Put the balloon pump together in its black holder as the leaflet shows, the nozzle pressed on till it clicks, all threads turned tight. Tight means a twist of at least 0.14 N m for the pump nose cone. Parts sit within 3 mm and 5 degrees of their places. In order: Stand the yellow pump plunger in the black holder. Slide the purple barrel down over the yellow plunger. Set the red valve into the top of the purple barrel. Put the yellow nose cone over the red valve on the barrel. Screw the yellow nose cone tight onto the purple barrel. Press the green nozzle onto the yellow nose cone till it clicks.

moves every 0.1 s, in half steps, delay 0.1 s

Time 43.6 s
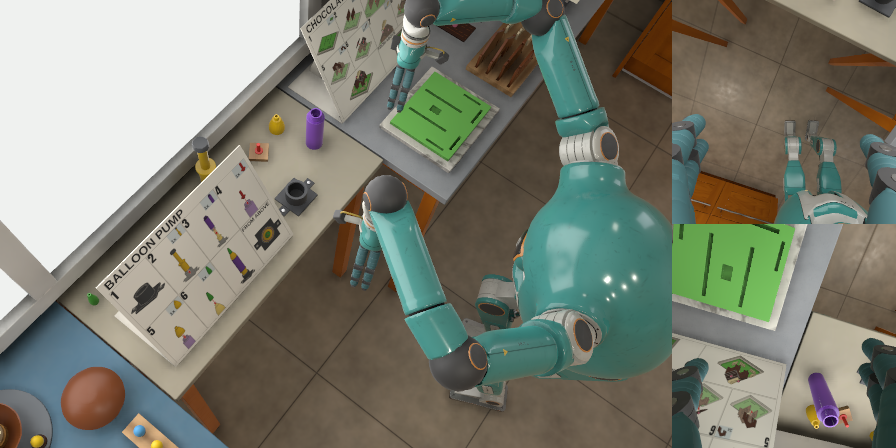C565 R561807486501600500470500404126t500425646i512574647m488574647e631765503 L538801375500600500529500596126t500575645i512426647m488426647e567761308

hold
R500494500 L500494500e496504500
R502480499e497500506 L502480499e487508500
R502462499501500502500e496492509 L504464498501500502500e483500502
R503448501e497478504 L502448499e488486504
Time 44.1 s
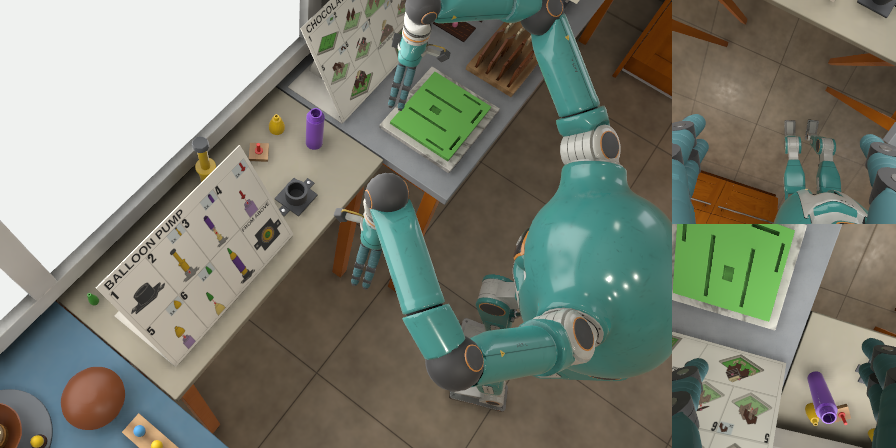C565 R561804486500600500471500404126t500425646i512574647m488574647e631765503 L538798375500600500529500596126t500575645i512426647m488426647e566762308

R502438499501500502500e495470498 L502438499e492480511
R502446499e498468496 L502446499e496474509
R502454499e502462495 L502454499499500503500e501468506
R502454499e503460492 L502456499e505466504
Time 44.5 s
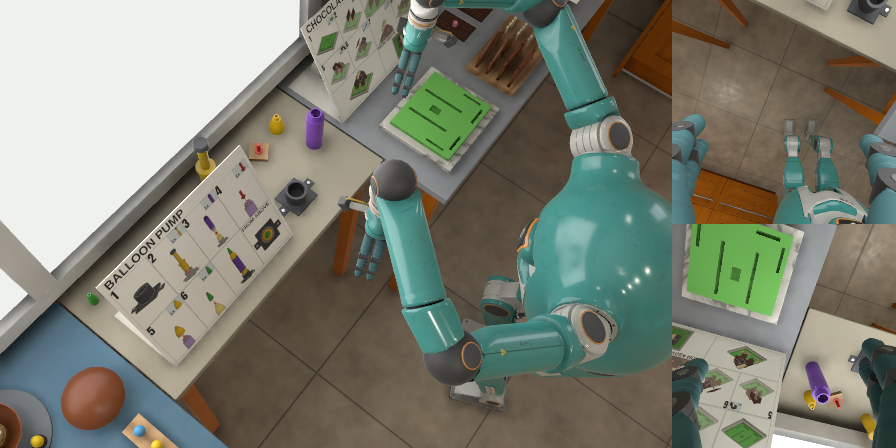C565 R561793486499600501470500404126t500425646i512574647m488574647e630759503 L538786375499600500529500596126t500575645i512426647m488426647e564757310

R500454500e502460490 L503454501e506464508
R500458500500500500500e502460487 L500458500e509464509
R498464501e502464487 L498464501e509468509
R496482502499500498500e500474487 L496482500499500498500e509480509
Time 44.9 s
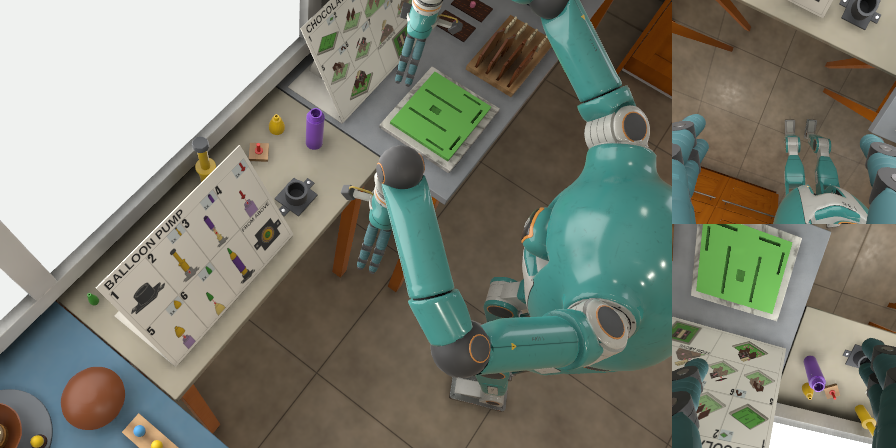C565 R562781486499600501470500404126t500425646i512574647m488574647e631750501 L539775374498600500529501596126t500575645i512426647m488426647e566749311

R494500501498500496500e496488488 L492498502500500496500e506492511
R494510501e495500494 L492508502500500496500e499504507
hold
hold
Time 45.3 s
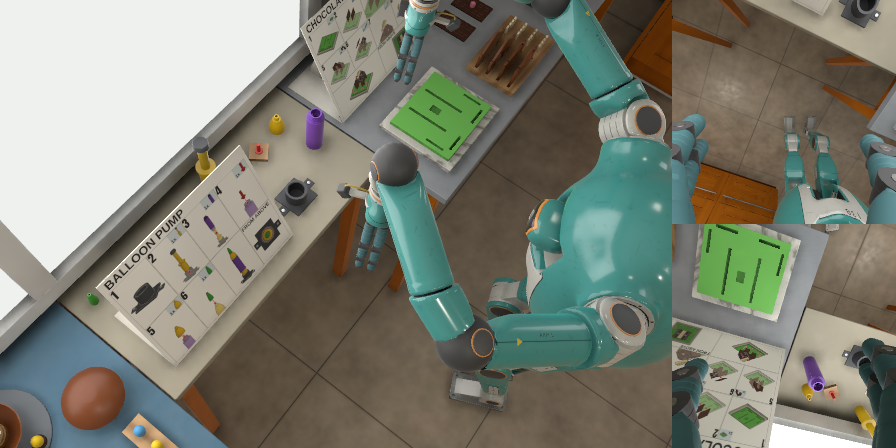C565 R561781486501600500470500404126t500425646i512574647m488574647e630746498 L538775375500600500529500596126t500575645i512426647m488426647e567747313

hold
hold
B501501499
B504503498
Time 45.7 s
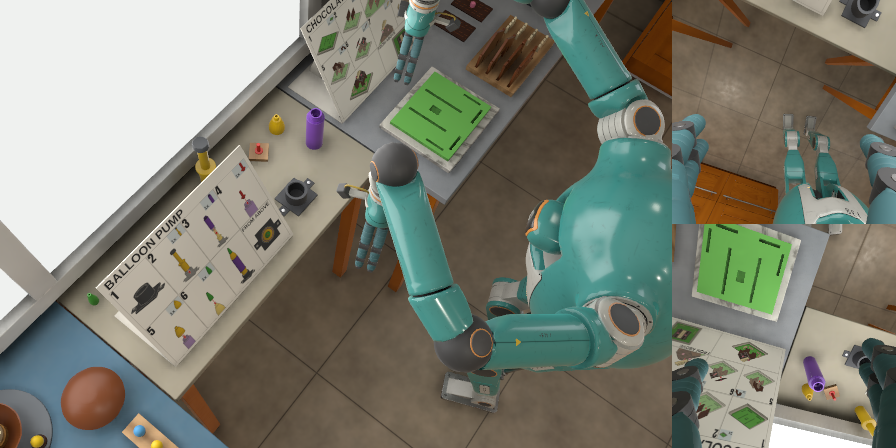C565 R561781486501600500471500404126t500425646i512574647m488574647e630747499 L538775375500600500529500596126t500575645i512426647m488426647e567748313

B508507496
B512511494
B516516491
B520519489
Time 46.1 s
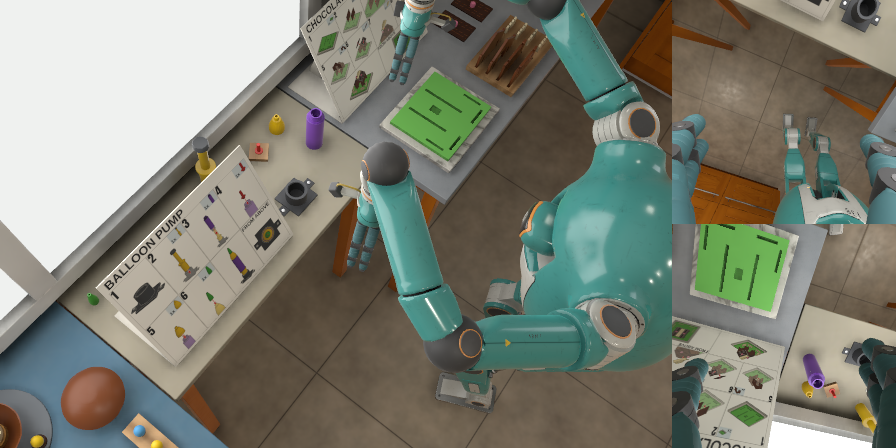C565 R559781486500600500469500405126t500425646i512574647m488574647e628747498 L534775375500600500530500595126t500575645i512426647m488426647e562748313

B524522486
B528525485
B531528483
B534530482
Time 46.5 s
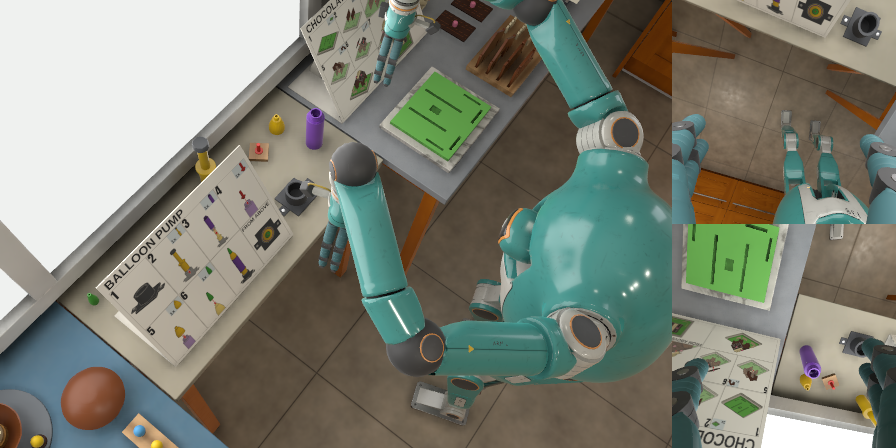C565 R549781484500600500465500406126t500425646i512574647m488574647e620747493 L520775374500600500535500594126t500575645i512426647m488426647e547748311

B536532480
L500500500 B538534479
B539535478
B541537478
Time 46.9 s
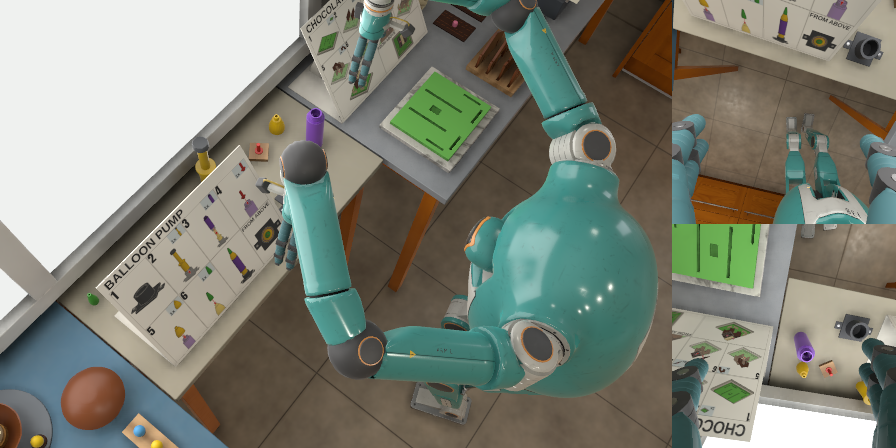C565 R536781482500600500460500409126t500425646i512574647m488574647e608747488 L500775374500600500540500592126t500575645i512426647m488426647e525748310

B542538477
B543539477
B543538477
R501500502 B542537477
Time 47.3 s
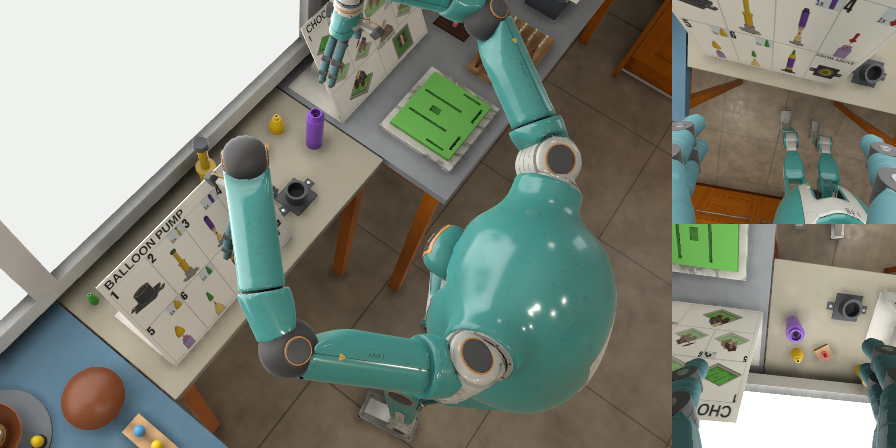C565 R521781481500600500453500412126t500425646i512574647m488574647e593747482 L477775376500600500546500589126t500575645i512426647m488426647e498748310

B542537477
B540536478
B538534479
B536532480
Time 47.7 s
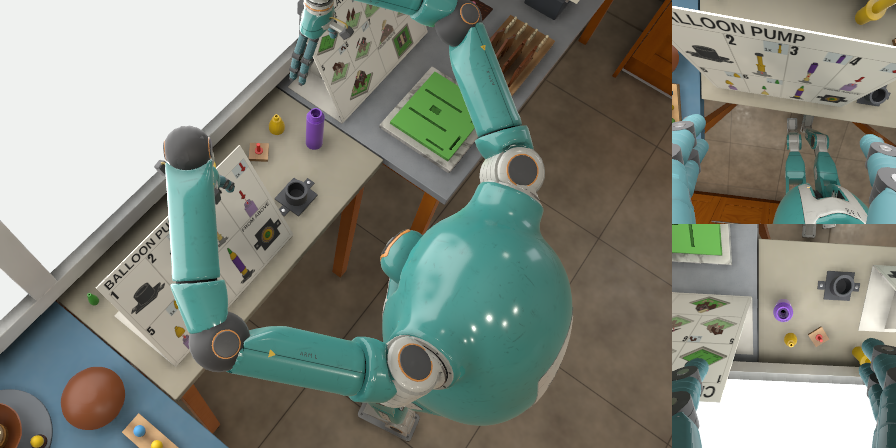C565 R506781481500600500447500415126t500425646i512574647m488574647e578747477 L456775379500600500552500585126t500575645i512426647m488426647e472748312

B534530482
B531528484
B527525485
B524522486
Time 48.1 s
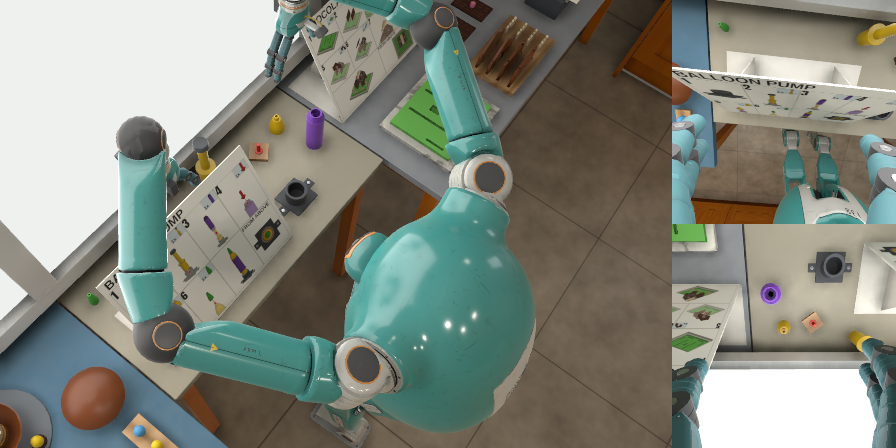C565 R494781482500600500443500418126t500425646i512574647m488574647e566747474 L439775383500600500557500582126t500575645i512426647m488426647e450748315

B520519489
B517516491
B513512493
B509508495
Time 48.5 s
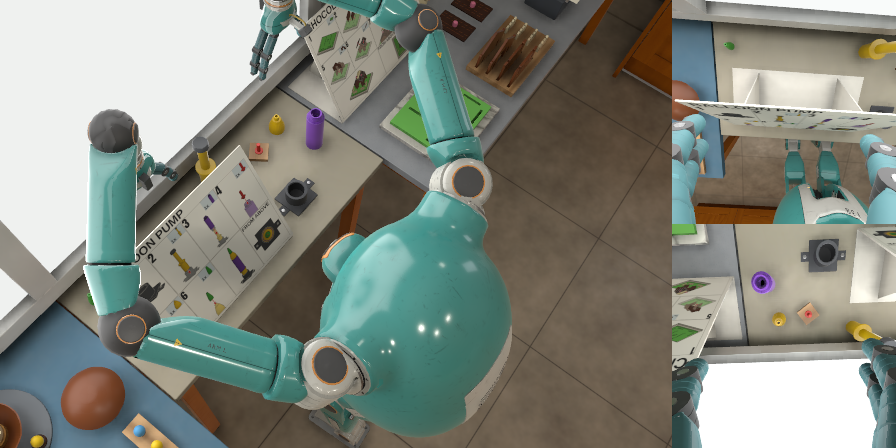C565 R488781483500600500441500420126t500425646i512574647m488574647e558747472 L429775385500600500559500581126t500575645i512426647m488426647e437748318

hold
hold
hold
hold
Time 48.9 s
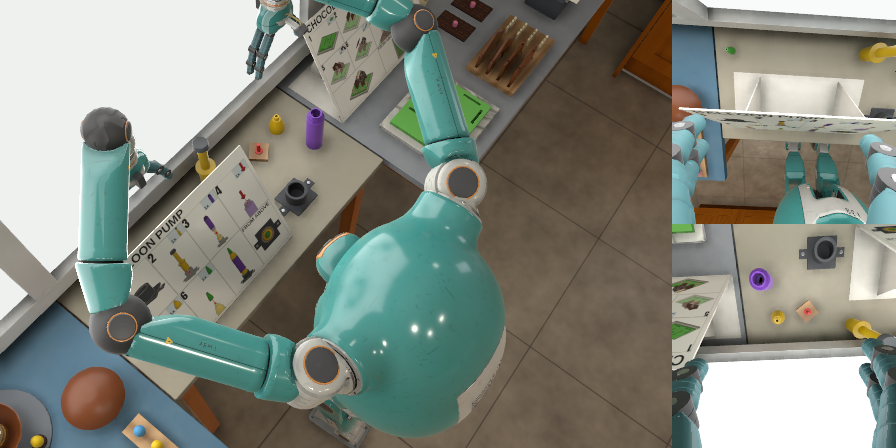C565 R486781483500600500440500420126t500425646i512574647m488574647e556747472 L427775386500600500560500580126t500575645i512426647m488426647e433748318

hold
hold
hold
hold
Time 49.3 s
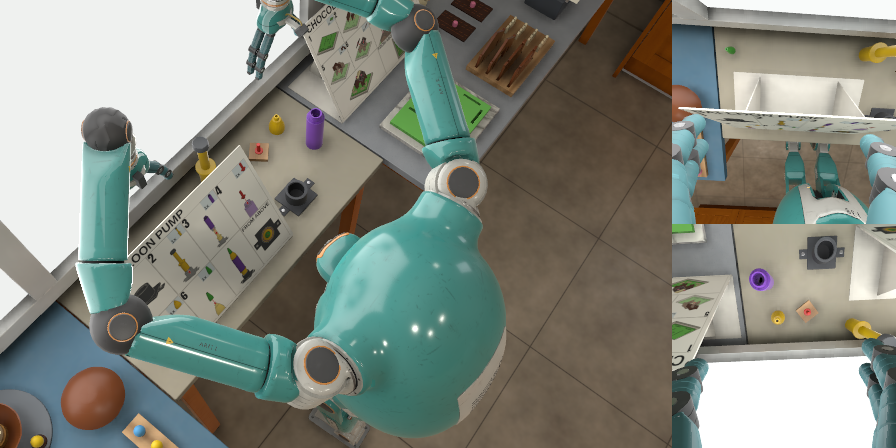C565 R486781483500600500440500420126t500425646i512574647m488574647e556747472 L427775386500600500560500580126t500575645i512426647m488426647e433748318

E497503
E480519
E453544
E430566
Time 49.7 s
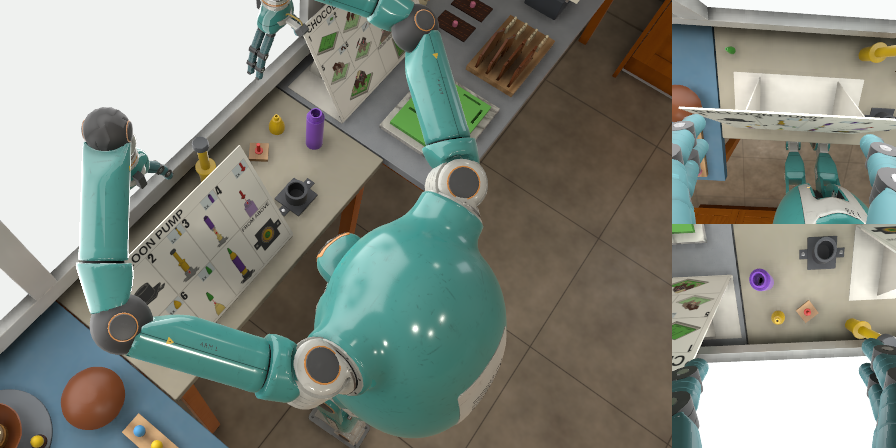C565 R486781483500600500440500420126t500425646i512574647m488574647e556747472 L427775386500600500560500580126t500575645i512426647m488426647e433748318

E425571
E442554
hold
hold
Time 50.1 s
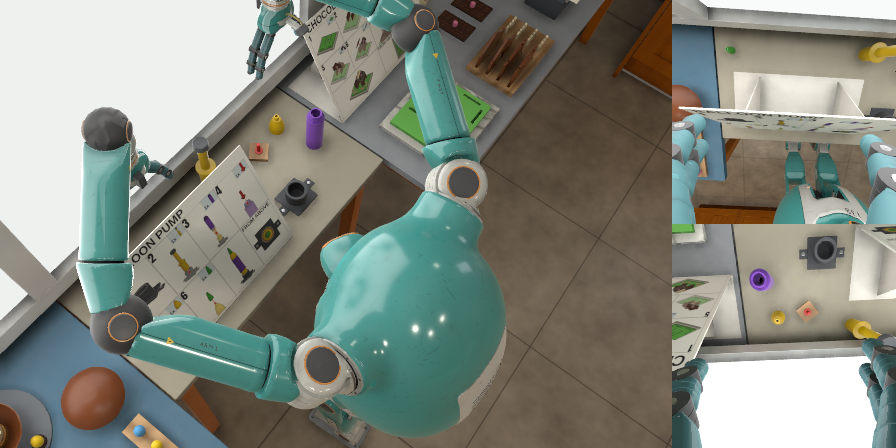C565 R486781483500600500440500420126t500425646i512574647m488574647e556747472 L427775386500600500560500580126t500575645i512426647m488426647e433748318

hold
hold
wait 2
R495496496500498500500t500501500i500499500m500499500
R489490489500496500500t500510500i500490500m500490500e493486491
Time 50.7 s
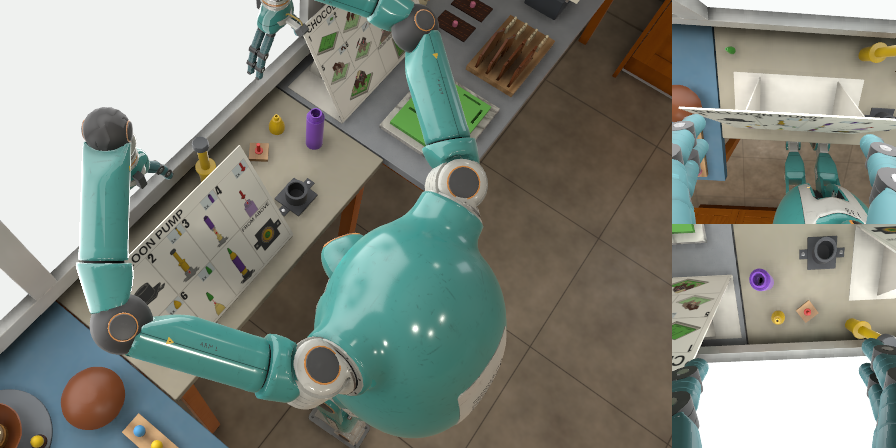C565 R486781483500600500440500420126t500425646i512574647m488574647e556747472 L427775386500600500560500580126t500575645i512426647m488426647e433748318

R482492480500492500500t500512500i500488500m500488500e486482488
R474500474500488500500t500511499i500489499m500489499e479492489
R464508468500486500500t500508499i500490499m500490499e470498488
R457518463500484500500t500506500i500489500m500489500
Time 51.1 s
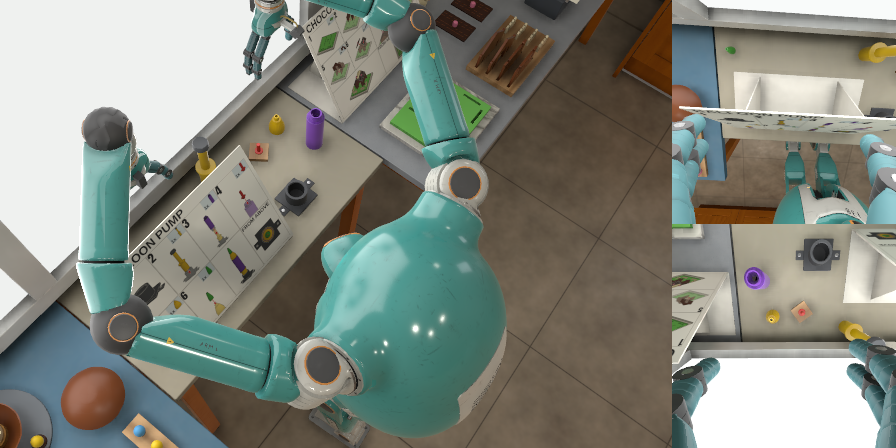C565 R483780480500600500444500417107t500437646i512561647m488561647e553744470 L427775386500600500560500580126t500575645i512426647m488426647e434748318

R450524460500482500500t500506500i500488500m500488500
R446532458500480500500t500506500i500488500m500488500
R446536458500478500500t500507500i500488500m500488500
R447538461499480502500t500508500i500488500m500488500
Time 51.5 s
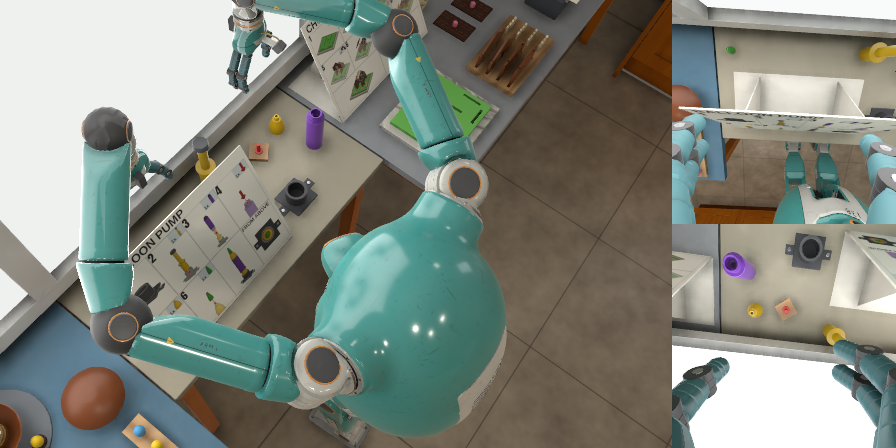C565 R472785471501600500456500410086t500445646i512548647m488548647e544746466 L427775386500600500560500580126t500575645i512426647m488426647e433748318

R446542463499480502500t500509500i500495500m500495500
R448544463502480501500t500509500i500495500m500495500
R448546463502480501500t500509500i500496500m500496500
R450544464500480500500t500509500
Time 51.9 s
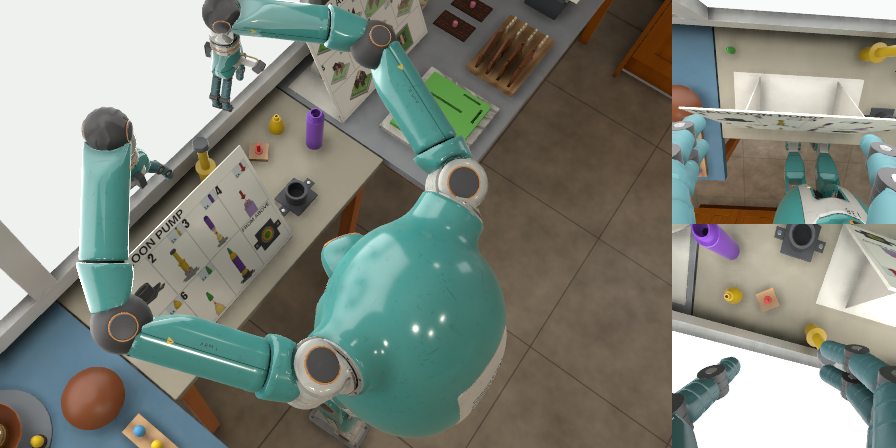C565 R461794463501600500470500404066t500455646i512538647m488538647e534750462 L427775386500600500560500580126t500575645i512426647m488426647e434748318

R449546466500480500500t500509499i500490499m500490499
R450548469499480502500t500502500i500499500m500499500
R456546471499482502500t500501500
R464542477500484500500
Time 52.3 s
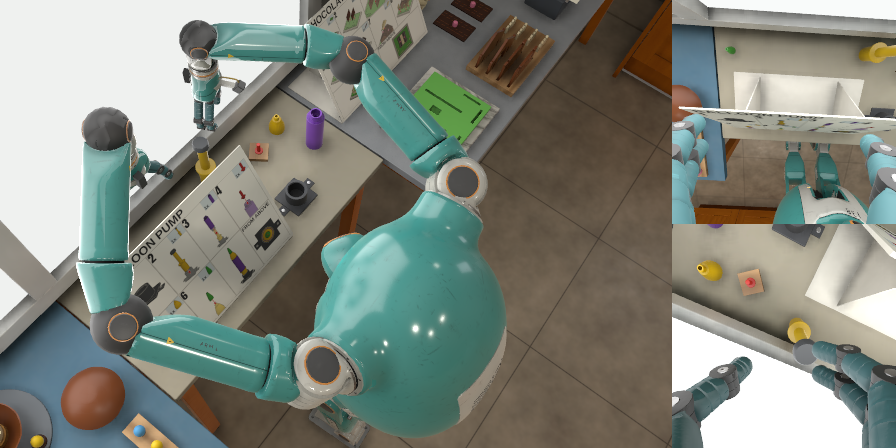C565 R451803456501600500483500401050t500464645i512532646m488532646e524756456 L427775386500600500560500580126t500575645i512426647m488426647e434748318

R473538482502486501500i500502500m500502500
R479532487502490501500
R488524493500494500500
R495520496
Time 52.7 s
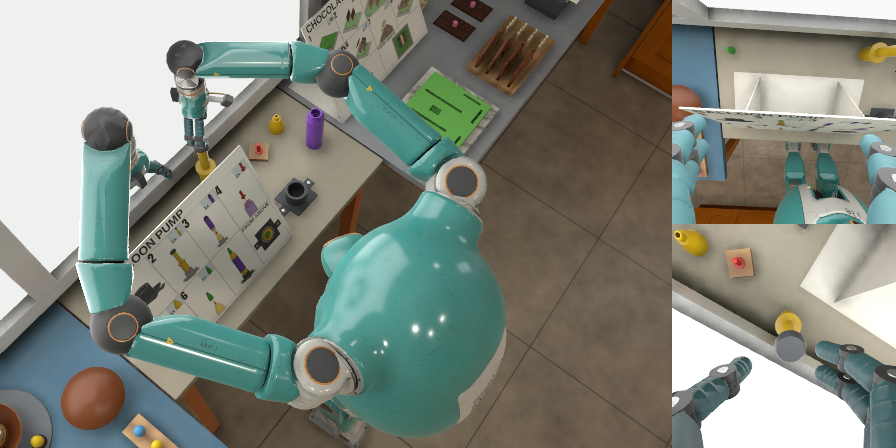C565 R444812451500600500495500400053t500464645i512534647m488534647e518760452 L427775386500600500560500580126t500575645i512426647m488426647e433748318

R498512499
hold
hold
hold
R500512500499498502500
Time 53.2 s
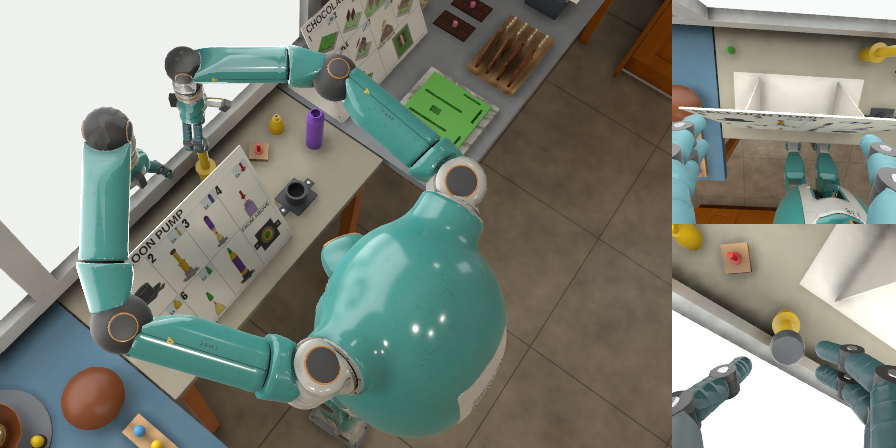C565 R443815451500600500496500400054t500464645i512535647m488535647e517762451 L427775386500600500560500580126t500575645i512426647m488426647e433748318

R498524499
R498536499
R499540497t500504500i500496500m500496500
R499534497t500503500i500498500m500498500
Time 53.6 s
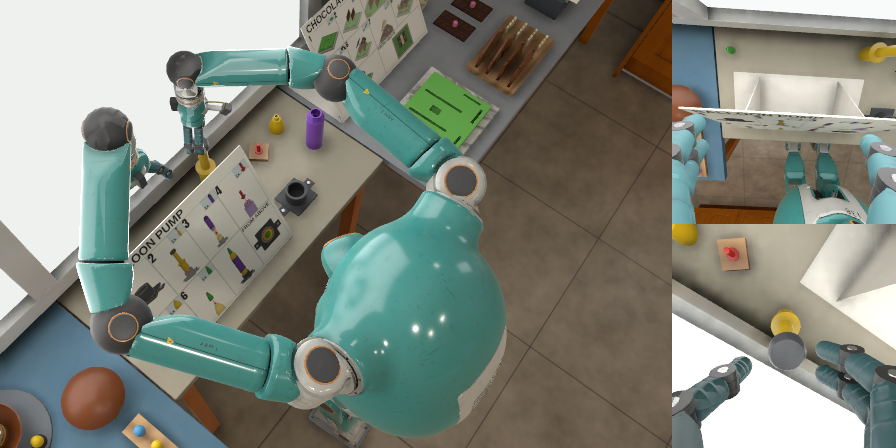C565 R443819450500600500497500400054t500464645i512535647m488535647e517764452 L427775386500600500560500580126t500575645i512426647m488426647e433748318

R498522499t500509498i500493499m500493499 L500500500
R500512500t500502500i500498500m500498500
Rt500509498i500493499m500493499
Rt500499501i500500501m500500501
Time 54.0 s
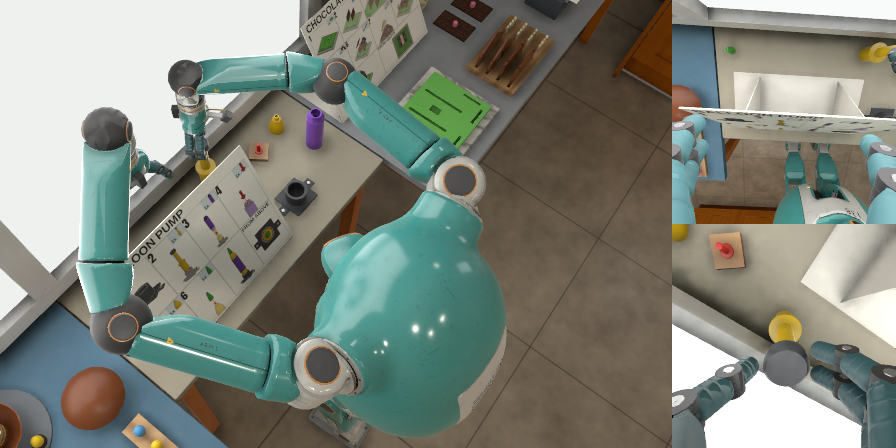C565 R443825450500600500497500400042t500470645i512530646m488530646e517767453 L427775386500600500560500580126t500575645i512426647m488426647e433748318

Rt500502501i500497501m500497501
Rt500503501i500496500m500496500
Ri500495500m500495500
Rt500505500i500495500m500495500
Rt500501500i500499500m500499500
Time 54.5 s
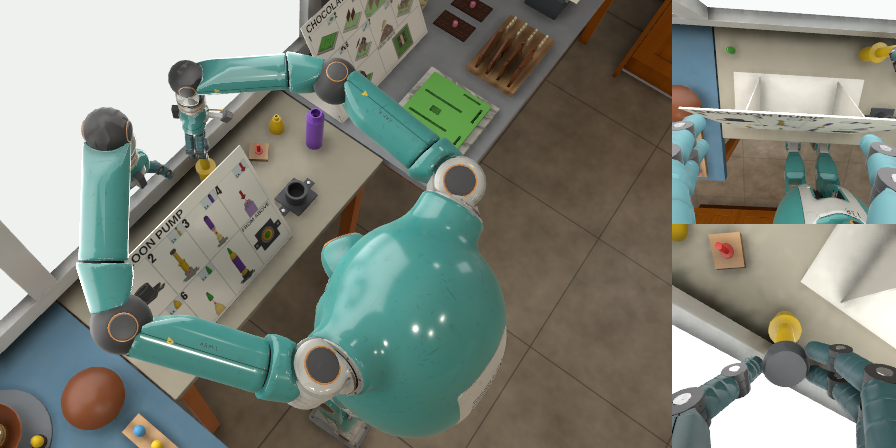C565 R443825450500600500497500400033t500474646i512525647m488525647e517767453 L427775386500600500560500580126t500575645i512426647m488426647e433748318

Rt500508497i500495498m500494498
Rt500515495i500489497m500489497
Rt500520493i500485495m500485495
Rt500518493
Rt500519493i500484495m500484495
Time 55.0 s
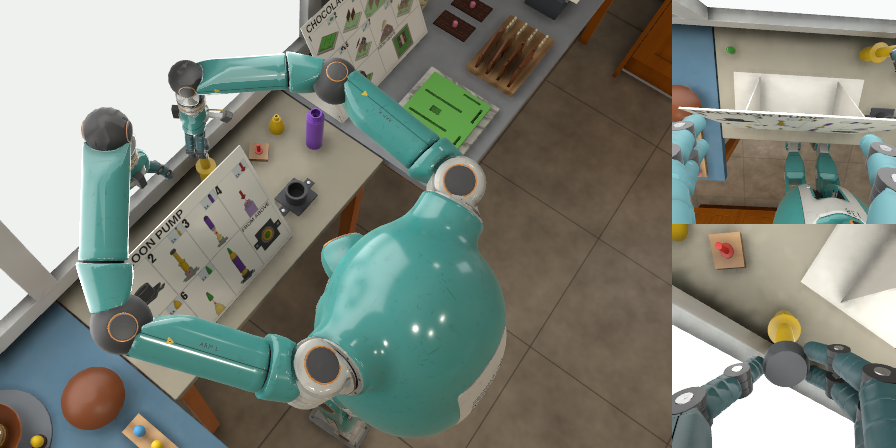C565 R443825450500600500497500400030t500476645i512524646m488524647e517767453 L427775386500600500560500580126t500575645i512426647m488426647e433748318

hold
hold
R500488500
R502474501
R514462503502492501500
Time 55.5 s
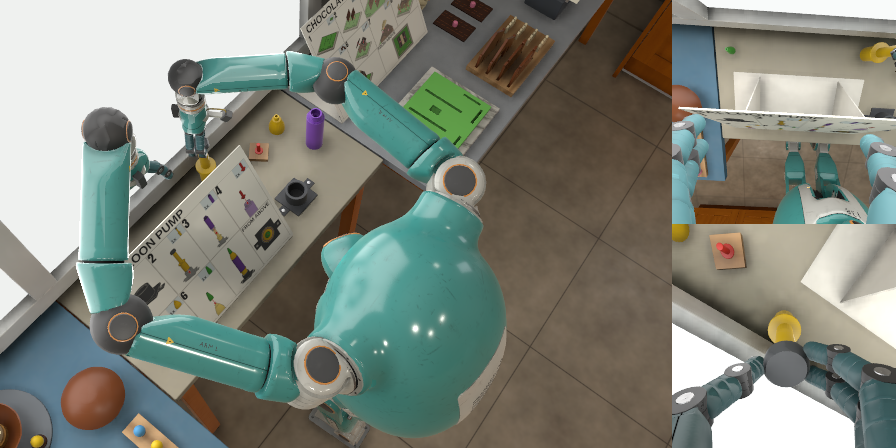C565 R442823450500600500497500400030t500477645i512524646m488523646e517766453 L427775386500600500560500580126t500575645i512426647m488426647e433748318

R529458508500484500500
R552452511500478500500m500489496
R572452510500472500500i500482494m500491497
R588454508500468500500
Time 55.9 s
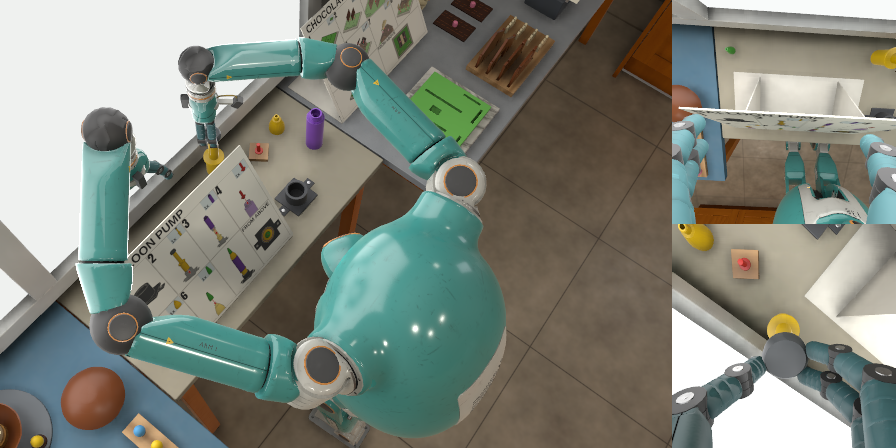C565 R449815452499600500508500400028t500477645i512525647m488519645e523761458 L427775386500600500560500580126t500575645i512426647m488426647e433748318

R594460502501466498500i500481494m500494498
R597466495501464498500
R597474486499464497500
R598484478499466497500
